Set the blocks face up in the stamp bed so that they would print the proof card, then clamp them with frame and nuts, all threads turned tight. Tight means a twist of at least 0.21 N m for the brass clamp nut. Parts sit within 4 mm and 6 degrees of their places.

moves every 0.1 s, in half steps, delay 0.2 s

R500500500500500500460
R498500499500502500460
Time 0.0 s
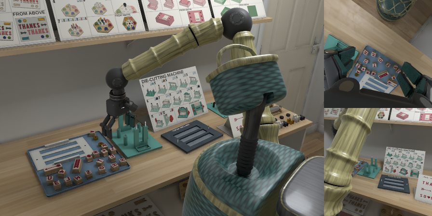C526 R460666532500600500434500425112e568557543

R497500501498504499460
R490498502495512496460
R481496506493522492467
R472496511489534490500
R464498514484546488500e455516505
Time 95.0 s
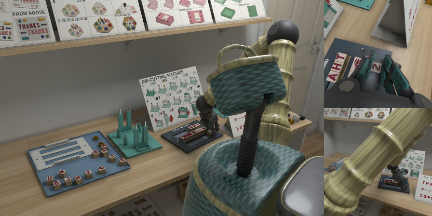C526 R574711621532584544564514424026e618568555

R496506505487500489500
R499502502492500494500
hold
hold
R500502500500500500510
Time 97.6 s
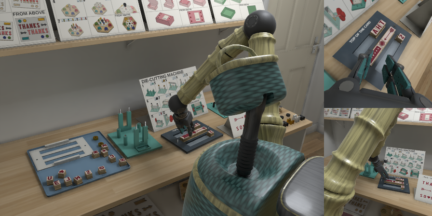C526 R534702599526584547588500452036e592559549

R405498443499474502500e442498487
R405500443500474500500e442500487
R404500442499474502500e440500486
R405500443499474502500e442500487
R404498442499474502500e441502485
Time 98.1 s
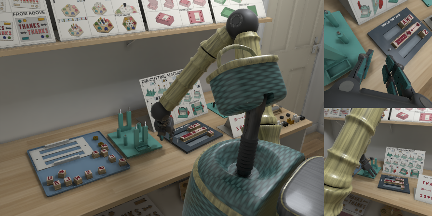C526 R509702583514584552597500475036e575558545

R403500439497474501500e442504483
R404500442499474502500e443506484
R405500443499472502500e443506484
R404500442499472502500e443508481
R405498440500474500500e444510482
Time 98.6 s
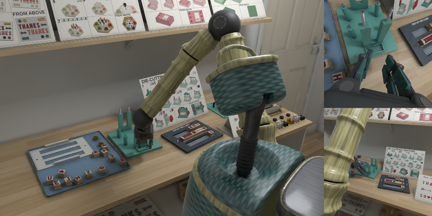C526 R483702567501585553600500499036e557558541

R403500439500474500500e444512482
R404500442499474502500e447512481
R405500443499474502500e449514482
R409498445499474502500e451514483
R414502447499476502500e452516484
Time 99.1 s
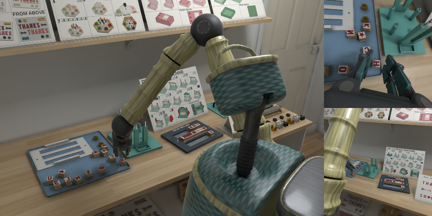C526 R456702550488585552597499523036e541561535

R433506459499480502500e461516488
R452510470499486502500e470514492
R472510484499492502500e479510497
R489510495e488508501
R498508499e495504502
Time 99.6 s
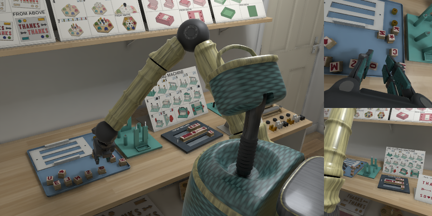C526 R438704539479585549592500540036e529565530

R500504500e497502501
Re500502500
hold
hold
hold
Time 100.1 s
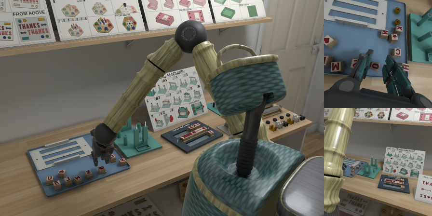C526 R437705539479585548591500540036e527566530

hold
R500510500
R501520503500498500500
R501528503
R500530500
R501524498
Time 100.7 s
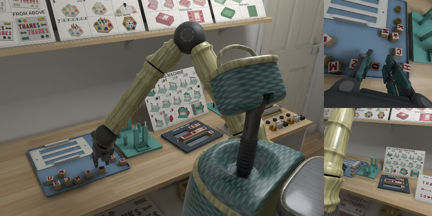C526 R438708539478585548591500541036e526567531

R501516498e488510505
R500510500e495508506
Re497504501
hold
hold
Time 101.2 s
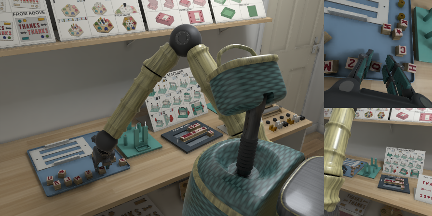C526 R438714539478585548591500541036e522570531

R500500500500500500464
R500500500
hold
hold
hold
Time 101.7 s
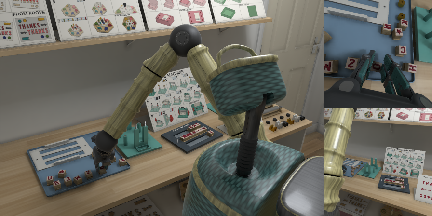C526 R438713539478585548591500541026e522570531

hold
R500492500
R500484500
R501470498
R501458498e527480500
R504452502e532478502
R510456507500504500500e535478501
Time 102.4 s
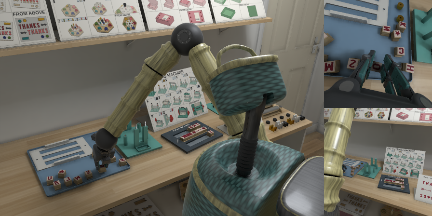C526 R438710539478585548591500541026e524568530

R527472518500508500500e533484505
R547486527500514500500e534486508
R567494541500520500500e539484512
R579498547501522498500e544486515
R588500552501524498500e548486516
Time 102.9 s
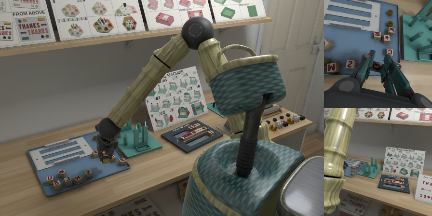C526 R444701543481585549593501536026e534563532

R589500554500526500500e549486517
R589500554500528500500e550488516
R591500555501528498500e550490516
R591500555501526498500e552492516
R589498554501526498500e552492516
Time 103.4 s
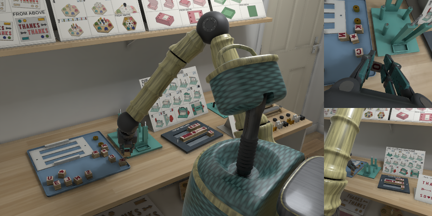C526 R467701557492585552599501513026e548559536

R592500554501528498500e554494517
R591498555501528498500e554496517
R591498555501528498500e555496515
R591500555501526498500e555498515
R592500554501526498500e556500514
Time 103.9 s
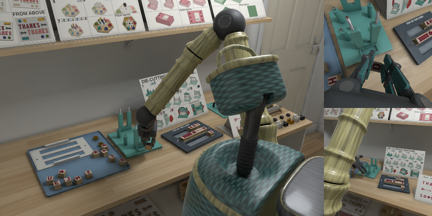C526 R492701572505585552599501489026e563557542

R591498555501528498500e556500514
R591498555501528498500e556500514
R589498554501526498500e555502511
R589498554503526499500e556504509
R587500554503526499500e553504510
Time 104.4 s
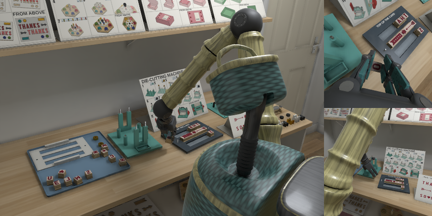C526 R517701587519585549593500464026e580557546

R591498555501528498500e553506510
R591498555501528498500e552506507
R591498555500526500500e551506505
R587498554501526498500e546508507
R586498553501526498500e543510508
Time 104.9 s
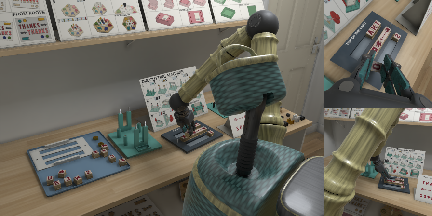C526 R542701602530585543582500442026e596559549

R579502547501524498500e535510506
R563504540501518498500e525510508
R542508527503512499500e514508509
R523510513
R509508504501502498500
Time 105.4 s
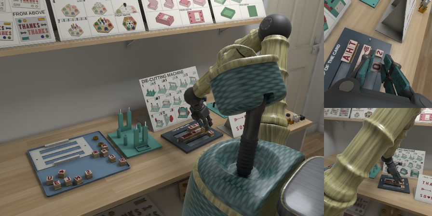C526 R564701615539585535567500426026e608562551

R502504501
R500502500
hold
hold
hold
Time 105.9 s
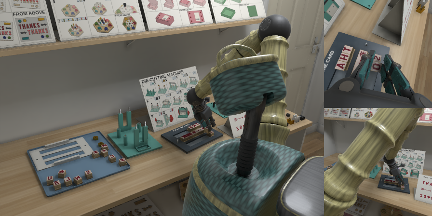C526 R567704617541585535565500424026e608563553

R498500499
hold
hold
hold
R500504500505502504500
R501512498511502510500
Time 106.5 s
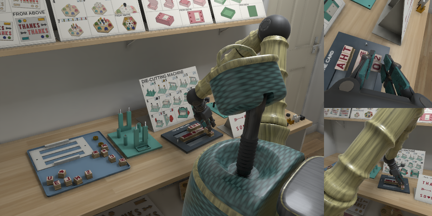C526 R567704617541585535565500424026e608563553

R502520496514500511500
R502524496514500511500
R502524496511500510500e507508508
R502520496505500507500
R504512495
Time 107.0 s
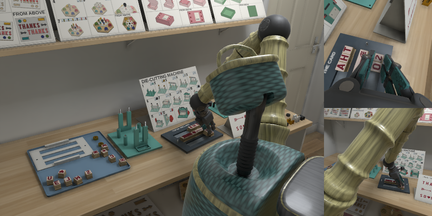C526 R568709617534584543563513424026e607563553

R506506496498498499500
R502504501493500492500
R497506505486500487500
R495510506485500486500
R496506505487500489500
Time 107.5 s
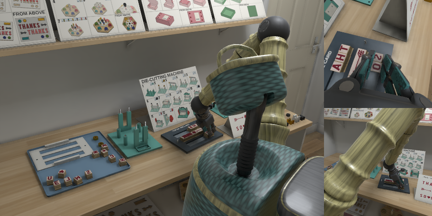C526 R568711617535584541564511424026e607565554

R497502501492500494500
hold
hold
R500502500500500500510
hold
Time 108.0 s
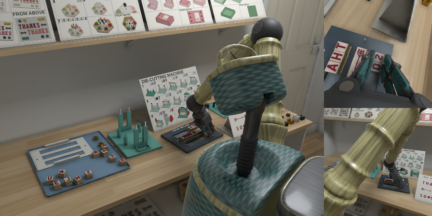C526 R568713618541585534564500423026e603567557

hold
hold
hold
hold
R500488500
R498476499e515492487
